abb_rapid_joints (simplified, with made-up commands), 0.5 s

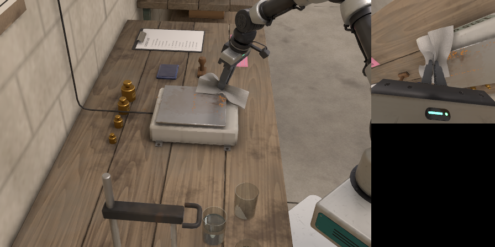R joints 27 50 21 82 -13 35 -20, 667 -111 948, 29 8 -95, -26 97 0, 7. Torso joints 260. Camera -204 774 1716, 61 -51 -60, -64 -77 0
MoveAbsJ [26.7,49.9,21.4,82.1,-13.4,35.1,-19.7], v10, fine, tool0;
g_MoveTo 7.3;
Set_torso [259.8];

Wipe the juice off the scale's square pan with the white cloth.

MoveAbsJ [17.5,36.4,17.4,108.6,-13.5,20.6,-7.7], v300, fine, tool0;
g_MoveTo 4.9;
